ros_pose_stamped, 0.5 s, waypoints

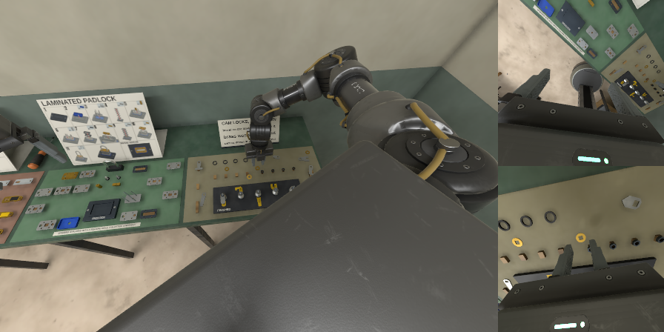R 453 -340 52, 0 0 -100, -43 -90 0, 32. L 549 228 406, 0 0 -100, 0 -100 0, 110. Head -36 58. Camera 107 -41 744, 43 -31 -85, -58 -81 0
right_pose: {position: {x: 0.4529, y: -0.3402, z: 0.0525}, orientation: {x: 0.976, y: -0.218, z: -0.001, w: 0.001}}
right_gripper: {position: 0.0317}
left_pose: {position: {x: 0.5494, y: 0.2281, z: 0.4063}, orientation: {x: -1.000, y: 0.000, z: 0.000, w: 0.000}}
left_gripper: {position: 0.1100}
head: {pan: -0.624, tilt: 1.007}

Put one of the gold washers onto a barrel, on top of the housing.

right_pose: {position: {x: 0.4538, y: -0.3405, z: 0.0120}, orientation: {x: 0.977, y: -0.214, z: 0.000, w: 0.001}}
left_pose: {position: {x: 0.5494, y: 0.2283, z: 0.4064}, orientation: {x: -1.000, y: -0.001, z: 0.001, w: 0.000}}
head: {pan: -0.622, tilt: 1.007}
